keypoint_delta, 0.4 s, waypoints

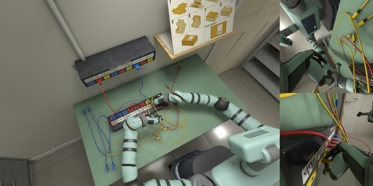R 61 943 447, -46 65 60, -83 -7 -55, 0, tips 6 29 89, 15 45 93, 6 38 52. L 79 837 292, 35 50 79, -91 0 41, 13, tips 14 -21 91, 15 -57 92, 5 -37 63. Base. Camera 1806, -3 88 47, 100 3 0

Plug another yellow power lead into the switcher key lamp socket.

R500503502502500501502500501t512525483i507475476m500500500 L500500502503501497495501501t500500500i500500500m500500501 B500500500
